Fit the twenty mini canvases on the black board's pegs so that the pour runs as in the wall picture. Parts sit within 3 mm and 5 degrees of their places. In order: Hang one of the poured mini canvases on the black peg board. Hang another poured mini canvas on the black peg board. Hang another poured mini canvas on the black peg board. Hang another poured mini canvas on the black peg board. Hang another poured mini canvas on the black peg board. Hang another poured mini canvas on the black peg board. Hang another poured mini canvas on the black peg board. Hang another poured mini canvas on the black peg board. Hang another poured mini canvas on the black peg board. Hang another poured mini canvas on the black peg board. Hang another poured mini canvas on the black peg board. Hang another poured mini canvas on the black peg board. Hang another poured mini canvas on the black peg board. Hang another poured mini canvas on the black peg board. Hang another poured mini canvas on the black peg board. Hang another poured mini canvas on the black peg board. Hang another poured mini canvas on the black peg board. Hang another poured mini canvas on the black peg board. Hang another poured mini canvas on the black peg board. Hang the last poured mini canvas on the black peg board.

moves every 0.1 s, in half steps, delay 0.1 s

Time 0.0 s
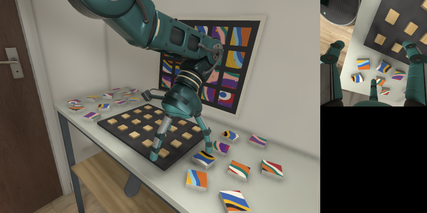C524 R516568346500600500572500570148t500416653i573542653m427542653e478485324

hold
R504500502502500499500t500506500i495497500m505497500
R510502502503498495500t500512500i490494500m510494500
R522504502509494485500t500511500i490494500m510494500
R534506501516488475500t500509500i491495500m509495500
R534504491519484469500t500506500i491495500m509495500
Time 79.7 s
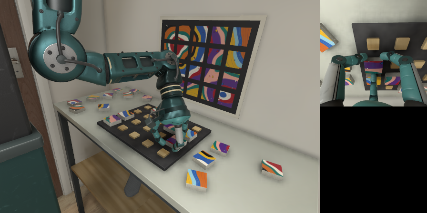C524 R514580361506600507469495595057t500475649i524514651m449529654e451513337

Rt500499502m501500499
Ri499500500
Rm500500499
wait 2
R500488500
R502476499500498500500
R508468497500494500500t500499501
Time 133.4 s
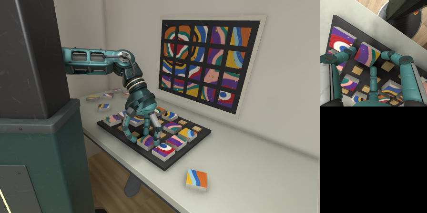C524 R491580368508599493425511565060t500444652i526515653m474515653e412513363

R498466512
R497462528500496500500
R493466560500492502500
R492474592501486504500
R490486612501484504500
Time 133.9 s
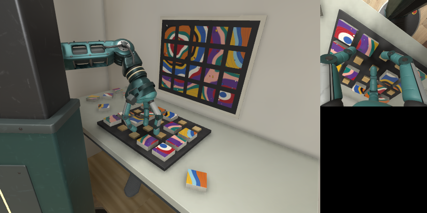C524 R491571375508599493423511563060t500444653i526515653m475515653e413513361

R490496624503482505500
R489500628503482505500
R488500628503482505500
R488502628503482505500
R488502628503482505500
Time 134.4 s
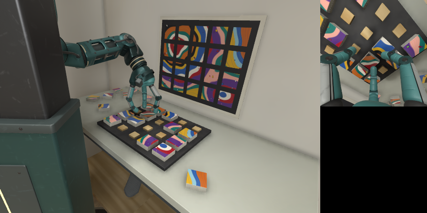C524 R488570407506600495414508550060t500444653i526515653m475515653e428515367

R488500628503482505500
R488500628503482505500
R488500626503482505500
R488500626503482505500
R489500622503482505500
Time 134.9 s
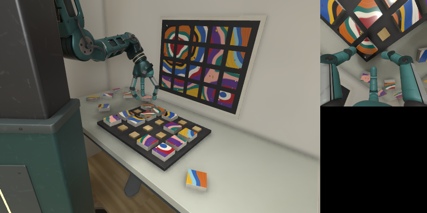C524 R484570441503600497406504535060t500444653i526515653m475515653e438512389

R489504618504484503500
R490516600504486503500
R492526578504488503500
R496526544
R497520516
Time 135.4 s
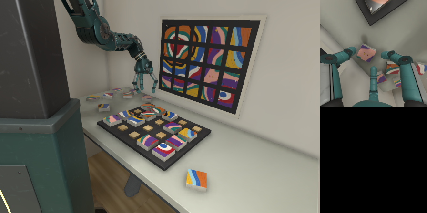C524 R482573470500600499402500521060t500444653i526515653m475515653e444502412

hold
R500504498
hold
hold
Rt500492500
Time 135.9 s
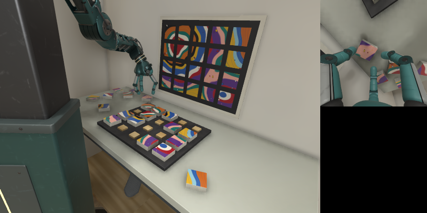C524 R481576472500600500402500520060t500444653i526515653m475515653e444500415

hold
hold
hold
hold
hold
hold
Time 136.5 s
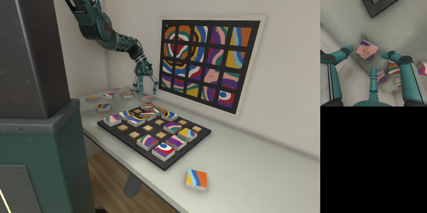C524 R482576472500600500402500520065t500437653i526515653m475515653e444500415

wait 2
R500510500
R502520502
R502526502
R502526502
R500524500
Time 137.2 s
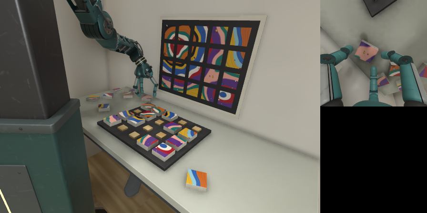C524 R482579472500600500402500520065t500437653i526515653m475515653e445498417

R500516500
R500508500
hold
hold
hold
